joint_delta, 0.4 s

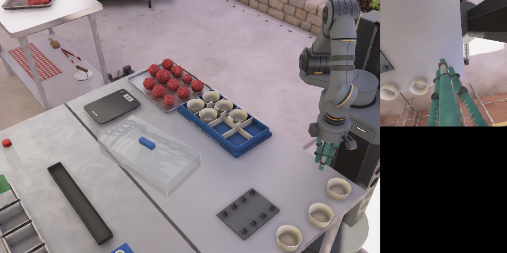R joints 68 -116 23 124 -10 39 99, 319 80 94, 0 -1 -100, -87 -50 0, 26. Torso joints 785. Base. Camera 1218 541 1092, -44 -60 -66, -78 62 -5

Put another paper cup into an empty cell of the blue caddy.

R412490573409502516588500
